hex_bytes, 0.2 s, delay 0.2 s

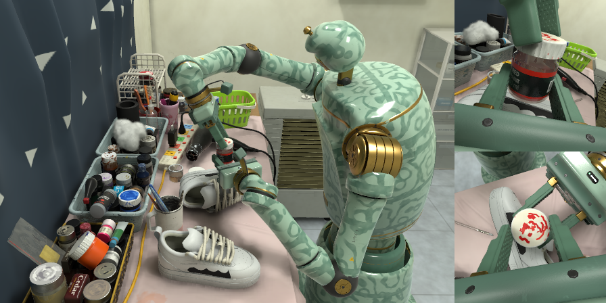R 1 530 1008, 48 88 -4, -4 -3 -100, 46. L 6 587 1009, -42 2 91, 91 -1 42, 46. Camera 770, 1 49 87, 100 -2 0

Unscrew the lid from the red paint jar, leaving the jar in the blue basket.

800800800800800800AAF8078018048008067F546D
